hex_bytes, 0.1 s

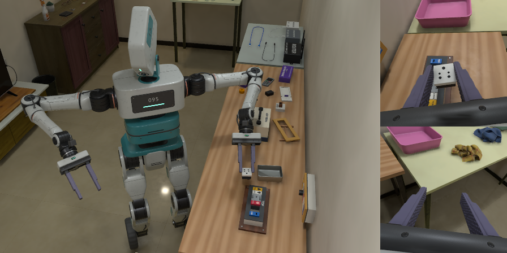R -428 1103 1076, 50 54 -67, -80 0 -60, 70. L 233 1141 1237, -3 62 -79, -100 0 4, 41. Base. Camera 1339, -1 59 81, 100 2 0

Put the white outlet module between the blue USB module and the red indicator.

8008008008008008007428017ED84D8B37FE775C12800800800
